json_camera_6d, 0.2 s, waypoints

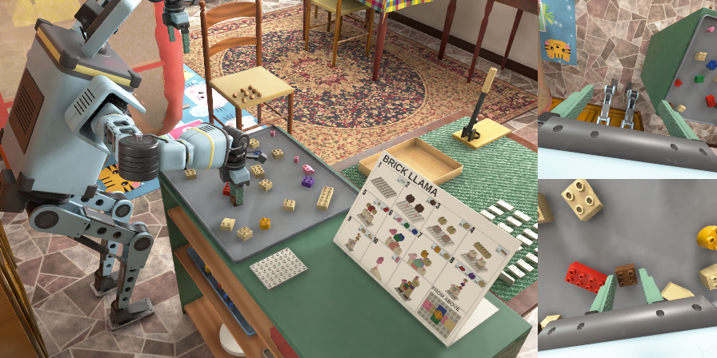R -101 52 1549, 0 79 62, 45 55 -70, 40. L -319 -481 1770, 0 79 62, 55 52 -66, 110. Base. Camera 1036, 0 -78 -62
{"right": {"position": [-0.101, 0.052, 1.549], "rotation": [0.895, -0.278, 0.349, 0.446, 0.552, -0.705], "gripper": 0.040}, "left": {"position": [-0.319, -0.481, 1.770], "rotation": [0.838, -0.338, 0.427, 0.545, 0.519, -0.659], "gripper": 0.110}, "base": [0.000, 0.000, 0.000]}

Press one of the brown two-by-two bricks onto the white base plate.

{"right": {"position": [-0.101, 0.059, 1.555], "rotation": [0.895, -0.279, 0.349, 0.446, 0.552, -0.705], "gripper": 0.040}, "left": {"position": [-0.319, -0.481, 1.770], "rotation": [0.839, -0.338, 0.427, 0.545, 0.519, -0.659], "gripper": 0.110}, "base": [0.000, 0.000, 0.000]}
